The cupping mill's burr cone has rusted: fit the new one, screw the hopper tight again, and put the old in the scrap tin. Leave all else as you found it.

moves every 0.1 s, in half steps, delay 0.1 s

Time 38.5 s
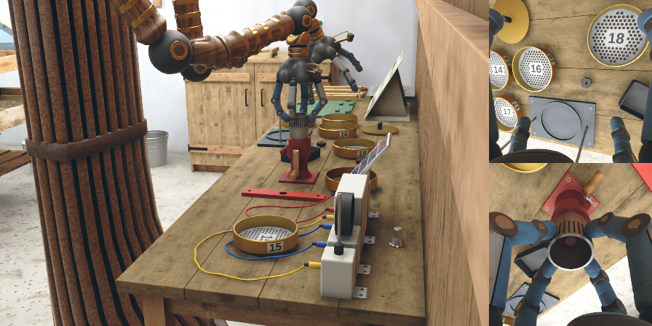C517 R538594654500600500407500537056t500462678i539500678m500538678r463500678e451537596 L578583732540590516542498409196t500610679i610500679m500390679r390500679e459556684

R497498500500528500500t500498500i501500500m500501500r498500500
R497500500500552500500t500495500i504500500m500505500r495500500
R496500499500578500500t500494500i506500500m500506500r494500500
R496498499500592500500m500505501r495500501
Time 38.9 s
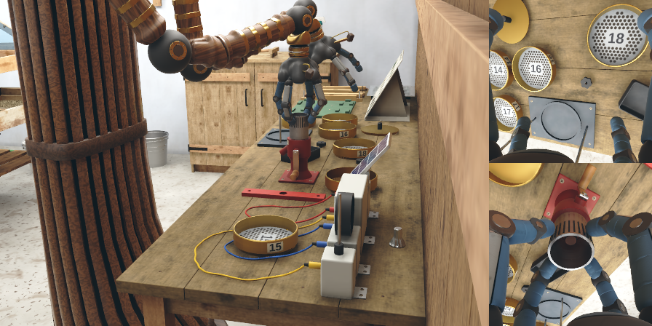C517 R538594653500600500423500564063t500458678i541500678m501541678r460500678e451537597 L578583732540590516542498409196t500610679i610500679m500390679r390500679e459556684

R497498500500596500500t500498501r497500501
R499498499500596500500r498500501
R497498500500596500500m499501500
R497498500499598499500e490500524
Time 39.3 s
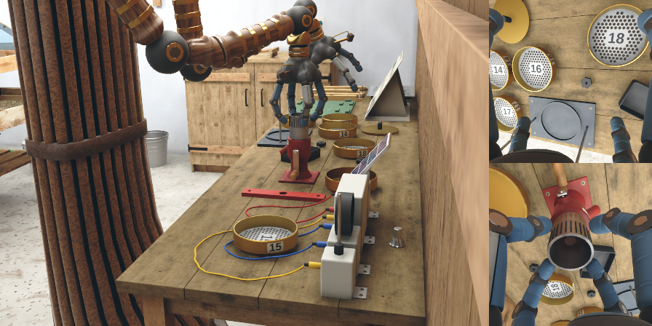C517 R538594654500600500496500600070t500455679i546500678m500545679r456500679e448538601 L578583732540590516542498409196t500610679i610500679m500390679r390500679e459556684

R496498499499598499500
R496498499500596500500
R499498499500596500500
R499498499500598500500
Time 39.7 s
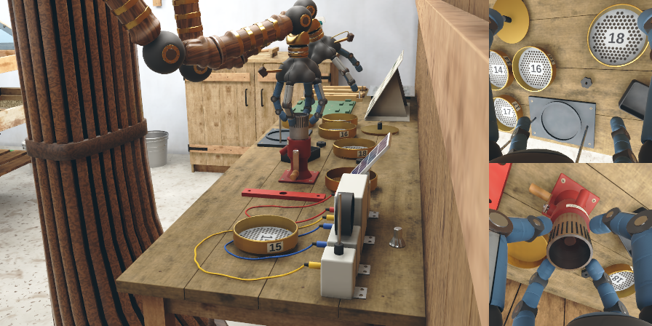C517 R538594653500600500559500581071t500455679i546500678m500545679r455500679e446538604 L578583732540590516542498409196t500610679i610500679m500390679r390500679e459556684

R497498500500598500500
R497498500500596500500
R497498500500596500500e493496524
R497498500500596500500
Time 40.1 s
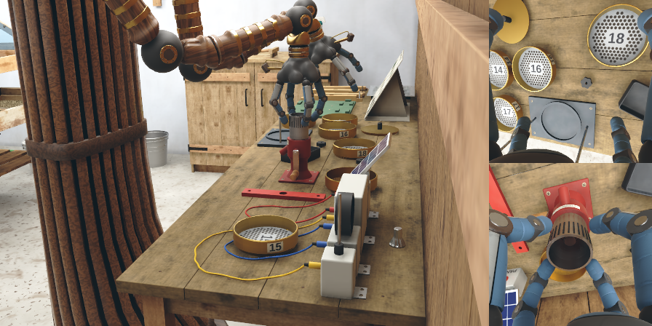C517 R538594654500600500600500509071t500455679i546500678m500545679r455500679e444538610 L578583732540590516542498409196t500610679i610500679m500390679r390500679e459556684

R496498499500596500500
R497498497500598500500
R497498500500598500500 L496498499
R497498500499596499500
